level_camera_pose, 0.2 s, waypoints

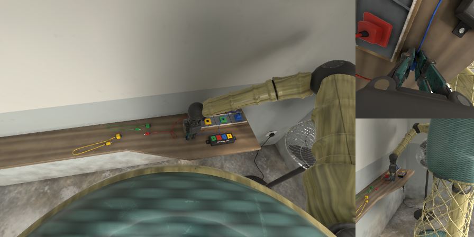R 76 829 465, -6 100 -2, 34 0 -94, 12. Head 1 55. Camera 848, 0 81 58, 100 0 0
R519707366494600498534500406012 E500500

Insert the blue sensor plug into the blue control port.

R519701367494600498534501406000 E501500
